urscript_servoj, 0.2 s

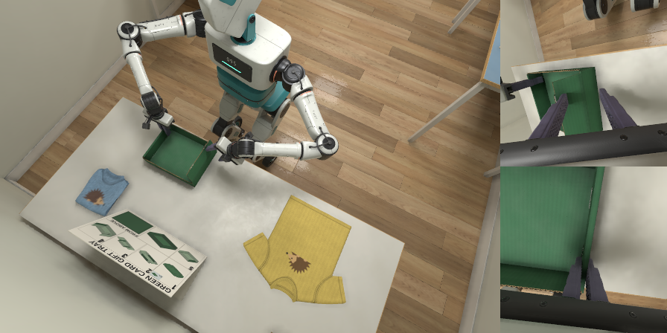R joints 97 36 -106 98 -87 78 52, 471 -163 27, 0 -1 -100, 16 -99 1, 9. L joints 75 61 -74 115 -78 63 -122, 437 126 102, 10 -59 -80, -12 79 -60, 65. Torso joints 280. Base. Camera 748 524 1196, -30 -20 -93, -60 80 3
servoj([1.6916, 0.6237, -1.8558, 1.7118, -1.5115, 1.3560, 0.9034]) # right
rq_move(237) # right
servoj([1.3044, 1.0617, -1.2986, 1.9993, -1.3562, 1.0984, -2.1316]) # left
rq_move(125) # left
set_torso([0.280])
set_base([0.000, 0.000, 0.0000])

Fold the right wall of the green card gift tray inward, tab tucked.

servoj([1.6904, 0.6155, -1.8599, 1.7077, -1.5139, 1.3604, 0.9110]) # right
rq_move(254) # right
servoj([1.3066, 1.0515, -1.2988, 1.9958, -1.3579, 1.0991, -2.1264]) # left
